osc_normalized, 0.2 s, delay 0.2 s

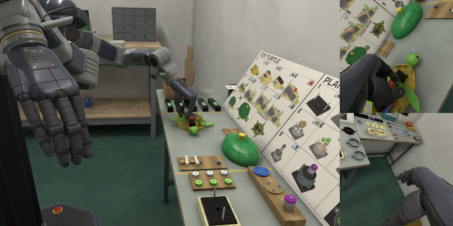R 494 -316 245, 0 0 -100, 89 -45 0, 96, tips 15 -12 123, 21 106 124, 4 106 125, -13 107 122, -28 104 102. L 529 289 48, 0 0 -100, -100 7 0, 2, tips 15 -34 125, 16 -57 126, 7 -45 64, -10 -42 58, -22 -41 52. Camera 755 -599 436, -28 88 -38, 95 32 3

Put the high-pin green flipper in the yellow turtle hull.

[0.000, 0.000, 0.000, 0.000, 0.000, 0.000, -1.00, 0.000, 0.000, 0.000, 0.000, 0.000, 0.000, 0.000, 0.000, 0.000, 0.000, 0.000, 0.000, 0.000, 0.000, 0.000, -0.006, -0.002, -0.005, 0.000, 0.000, 0.000, 1.00, 0.000, 0.000, 0.000, 0.000, 0.000, 0.000, 0.000, 0.000, 0.000, 0.000, 0.000, 0.000, 0.000, 0.000, 0.000]
